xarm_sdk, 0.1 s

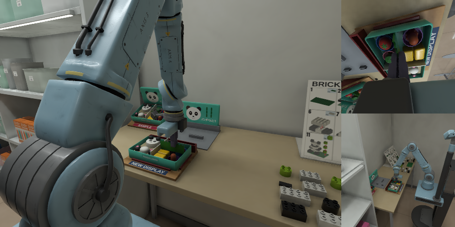R 464 53 75, 1 1 -100, -100 0 -1, 2. Base. Camera -58 -221 367, 84 46 -30, 47 -88 -3
arm.set_servo_cartesian([463.8, 52.7, 75.4, -179.5, 0.4, -89.9])
arm.set_gripper_position(23)
base.move(0.0, 0.0, 0.0)

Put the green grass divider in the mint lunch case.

arm.set_servo_cartesian([462.4, 52.2, 71.4, -179.6, 0.4, -89.9])
arm.set_gripper_position(0)
